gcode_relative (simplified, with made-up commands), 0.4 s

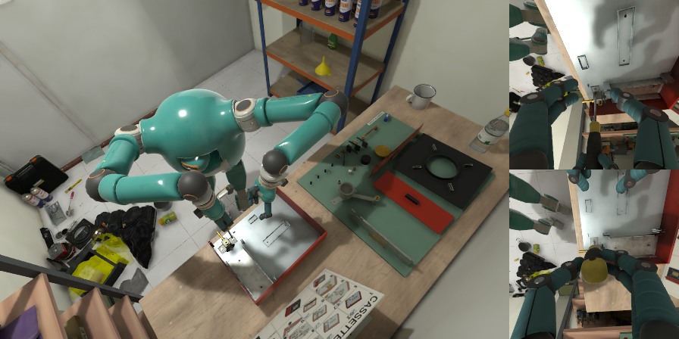R 467 76 209, -2 7 -100, 87 50 1, 23, tips 0 -22 145, 12 17 146, -12 20 146. L 428 192 142, 11 -35 -93, 96 27 1, 46, tips 0 32 145, 12 -31 147, -12 -31 146. Base. Camera 820 223 972, -56 -1 -83, 17 98 -13

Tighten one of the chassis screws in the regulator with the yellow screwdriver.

T1 G91 G1 X-0.6 Y0.4 Z-2.8 A0.0 B0.0 C0.0 S7.9
T2 G91 G1 X0.0 Y0.0 Z0.0 A0.0 B0.0 C0.0 S45.4
